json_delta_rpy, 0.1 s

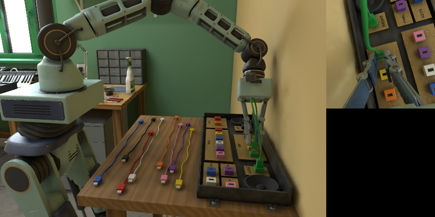R 626 6 64, 0 -50 -87, -100 0 0, 15. Base. Camera 491 -766 384, -17 94 -29, 98 17 -1

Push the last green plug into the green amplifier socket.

{"arm": {"position": {"x": -0.1, "y": 0.0, "z": -3.0}, "grip": 0.00}}
